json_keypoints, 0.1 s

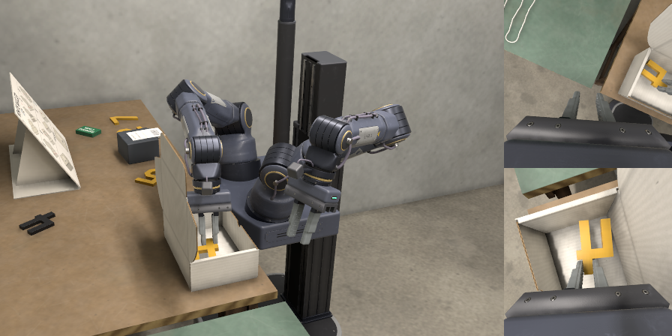R 334 380 60, 6 30 -95, 98 -20 0, 17. L 205 605 180, 32 12 -94, 34 -94 0, 30. Base. Camera 708 1549 844, -34 -83 -43, -93 37 2
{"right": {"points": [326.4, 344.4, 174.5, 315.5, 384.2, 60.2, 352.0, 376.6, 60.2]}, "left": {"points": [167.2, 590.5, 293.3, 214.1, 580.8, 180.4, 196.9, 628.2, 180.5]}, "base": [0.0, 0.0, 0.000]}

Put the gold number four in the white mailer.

{"right": {"points": [326.7, 343.6, 140.7, 324.3, 381.9, 26.6, 343.8, 377.9, 26.5]}, "left": {"points": [167.2, 590.5, 293.3, 214.0, 580.9, 180.4, 196.9, 628.3, 180.4]}, "base": [-0.1, 0.2, 0.000]}
